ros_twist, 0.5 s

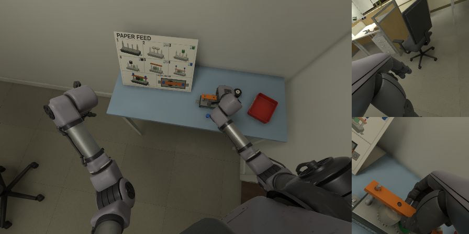R 408 -415 88, 5 -4 -100, 76 -64 6, 20, tips 15 30 124, 22 65 125, 5 65 125, -11 40 60, -27 38 55. L 578 219 239, 14 0 -99, -3 -100 0, 96, tips 15 12 123, 26 -105 124, 5 -106 125, -16 -106 122, -40 -102 103. Base. Camera 205 -27 887, 27 -16 -95, -51 -86 0

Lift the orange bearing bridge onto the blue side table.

right_twist: {linear: {x: -0.001, y: -0.002, z: 0.040}, angular: {x: 0.00, y: 0.00, z: 0.00}}
right_gripper: {position: 0.005}
right_thumb: {thumb_x: 0.000, thumb_y: 0.002, thumb_z: 0.000}
right_index: {index_x: 0.000, index_y: 0.000, index_z: 0.000}
right_middle: {middle_x: 0.000, middle_y: 0.000, middle_z: 0.000}
right_ring: {ring_x: 0.000, ring_y: 0.003, ring_z: -0.005}
right_little: {little_x: 0.000, little_y: 0.004, little_z: -0.007}
left_twist: {linear: {x: 0.000, y: 0.000, z: 0.000}, angular: {x: 0.00, y: 0.00, z: 0.00}}
left_gripper: {position: 0.096}
left_thumb: {thumb_x: 0.000, thumb_y: 0.000, thumb_z: 0.000}
left_index: {index_x: 0.000, index_y: 0.000, index_z: 0.000}
left_middle: {middle_x: 0.000, middle_y: 0.000, middle_z: 0.000}
left_ring: {ring_x: 0.000, ring_y: 0.000, ring_z: 0.000}
left_little: {little_x: 0.000, little_y: 0.000, little_z: 0.000}
cmd_vel: {linear: {x: 0.000, y: 0.000}, angular: {z: 0.000}}
